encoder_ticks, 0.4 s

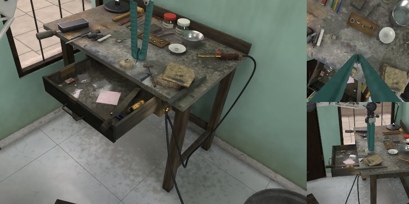R joints -48 45 58 0 78 -18, 759 770 796, 0 0 -100, 91 -41 0, 0. Torso joints 180. Camera 679 -368 1486, 11 75 -65, 99 -8 8
1505,2555,2707,2049,2932,1843,0,180

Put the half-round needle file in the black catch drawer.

1510,2564,2690,2045,2938,2092,0,179
